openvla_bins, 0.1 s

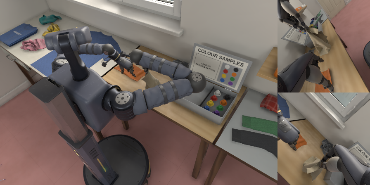R 50 -130 1175, 12 65 75, 47 -70 53, 0, tips 16 41 126, 17 55 127, 7 45 63, -10 43 56, -22 42 51. L -71 -128 1348, 19 55 81, -89 -24 38, 58, tips 15 4 125, 15 -94 127, 7 -44 74, -10 -40 66, -21 -39 59. Base. Camera 1006, -11 -66 -75

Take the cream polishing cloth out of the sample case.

128 128 128 128 128 128 0 128 128 128 128 128 128 128 128 128 128 128 128 128 128 128 129 133 124 133 131 128 142 128 133 126 128 121 125 128 128 131 128 128 130 128 129 131 128 128 128
